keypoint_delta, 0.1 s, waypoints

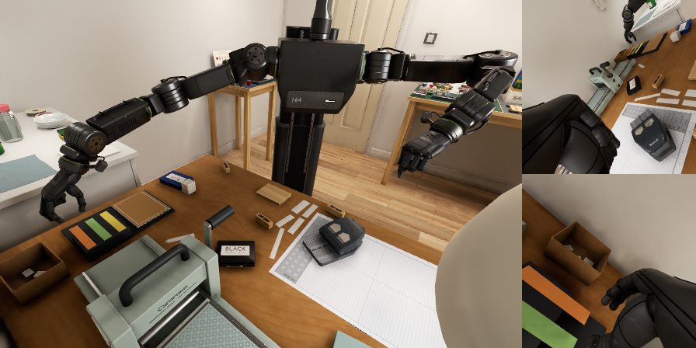R -482 448 495, 1 100 0, -63 1 -77, 38, tips 13 13 105, 20 63 106, 5 65 105, -8 34 56, -18 33 50. L 360 308 518, -18 98 -8, 89 20 40, 0, tips 18 -37 68, 14 -40 105, 5 -37 63, -9 -34 56, -19 -32 50. Base. Camera 520, 2 53 85, 100 -4 0

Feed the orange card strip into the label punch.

R499504499490500488509499510t500507500i500494499m500491499r500500500l500500500 L500500500500499502500499501t501499501i500500500m500500500r500500501l500500501 B500500500
